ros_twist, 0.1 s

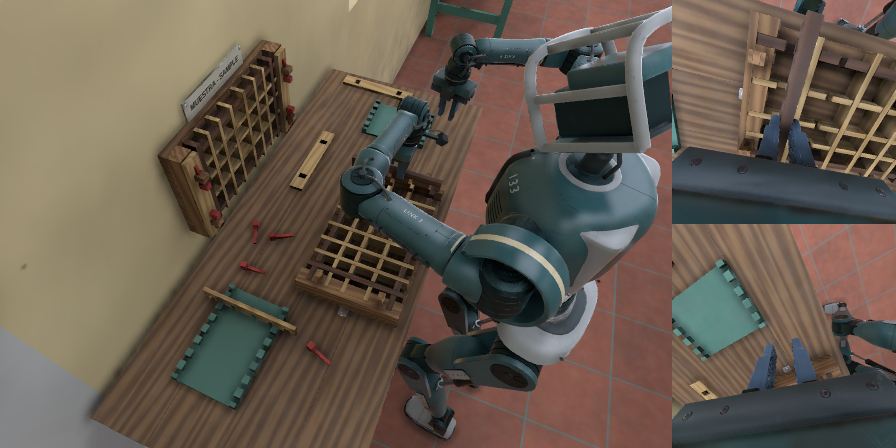R 420 -340 172, 0 0 -100, -100 1 0, 22. L 415 -101 131, -1 0 -100, -26 97 1, 13. Base. Camera 59 678 1039, 35 -47 -81, -79 -61 1

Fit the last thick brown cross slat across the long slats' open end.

right_twist: {linear: {x: 0.000, y: 0.000, z: 0.000}, angular: {x: 0.00, y: 0.00, z: 0.00}}
right_gripper: {position: 0.022}
left_twist: {linear: {x: -0.002, y: -0.020, z: -0.123}, angular: {x: 0.00, y: 0.00, z: 0.00}}
left_gripper: {position: 0.000}
cmd_vel: {linear: {x: 0.000, y: 0.000}, angular: {z: 0.00}}
